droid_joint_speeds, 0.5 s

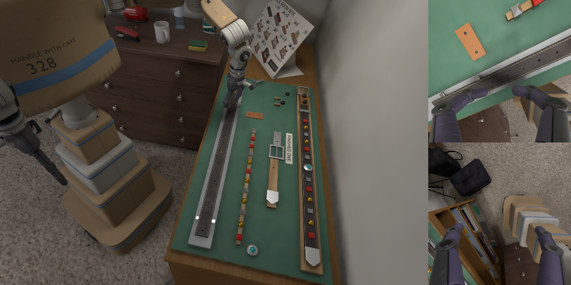R joints 129 35 -116 130 -68 21 3, 307 -236 214, 0 1 -100, -100 1 0, 126, tips 0 -74 146, 0 74 147. L joints 101 34 -130 60 -63 24 -151, 480 418 81, 0 0 -100, 0 -100 0, 38, tips 0 28 130, 0 -27 130. Torso joints 514. Base. Camera 859 -292 757, -35 55 -76, 81 59 4

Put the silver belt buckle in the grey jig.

[-0.01, -0.01, -0.01, -0.03, 0.00, 0.00, -0.02, 0.00, 0.000, 0.000, 0.000, 0.000, 0.000, 0.000, -0.01, -0.02, -0.01, -0.04, 0.00, 0.02, -0.01, 0.69, 0.000, 0.000, 0.000, 0.000, 0.000, 0.000, 0.000, 0.034, 0.021, -0.054]
